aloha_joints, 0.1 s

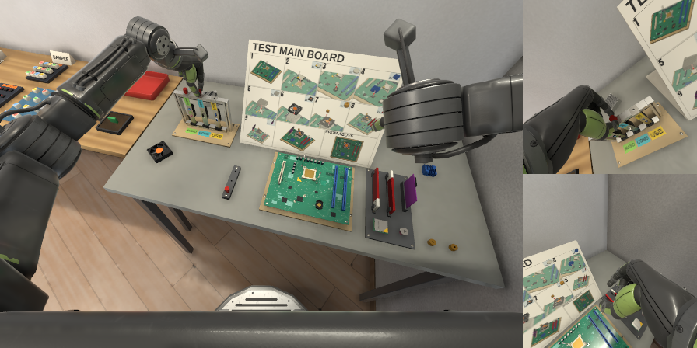R joints 123 48 -117 141 -118 106 -6, 420 -246 273, 56 9 -82, 24 -97 5, 19, tips 15 23 125, 15 70 125, 6 44 74, -10 40 66, -21 39 60. L joints 72 27 -61 61 57 -63 15, 686 188 153, 1 0 -100, -97 25 -1, 2, tips 16 -35 124, 16 -59 125, 7 -44 69, -10 -42 63, -22 -41 56. Torso joints 450. Base. Head 0 56. Camera 95 0 587, 56 0 -83, 0 -100 0
[1.264, 0.478, -1.073, 1.065, 1.003, -1.095, 0.253, 0.02, 0.016, -0.035, 0.124, 0.016, -0.059, 0.125, 0.007, -0.044, 0.069, -0.010, -0.042, 0.063, -0.022, -0.041, 0.056, 2.139, 0.844, -2.033, 2.469, -2.051, 1.846, -0.104, 0.19, 0.015, 0.023, 0.125, 0.015, 0.070, 0.125, 0.006, 0.044, 0.074, -0.010, 0.040, 0.066, -0.021, 0.039, 0.060, 0.450, 0.000, 0.000, 0.000, 0.000, 0.979]

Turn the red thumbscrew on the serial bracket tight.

[1.264, 0.478, -1.073, 1.065, 1.003, -1.095, 0.253, 0.00, 0.014, -0.048, 0.121, 0.018, -0.046, 0.121, 0.007, -0.044, 0.068, -0.010, -0.042, 0.062, -0.021, -0.041, 0.056, 2.139, 0.844, -2.034, 2.469, -2.051, 1.846, -0.104, 0.19, 0.015, 0.023, 0.125, 0.014, 0.070, 0.125, 0.006, 0.044, 0.073, -0.010, 0.040, 0.066, -0.021, 0.039, 0.059, 0.450, 0.000, 0.000, 0.000, 0.000, 0.979]
